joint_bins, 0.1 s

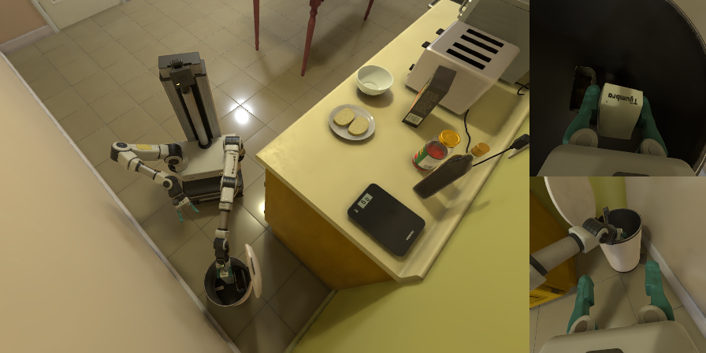R joints 86 57 112 137 77 -36 59, 469 -100 523, 80 32 -51, 40 -91 5, 72. L joints -11 81 14 27 -31 30 25, 756 19 309, 69 -7 -72, -7 -100 3, 49. Torso joints 51. Camera 938 191 1741, -45 10 -89, 19 98 1

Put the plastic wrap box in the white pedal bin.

128 128 128 128 128 128 128 255 128 129 128 127 128 128 128 212 128
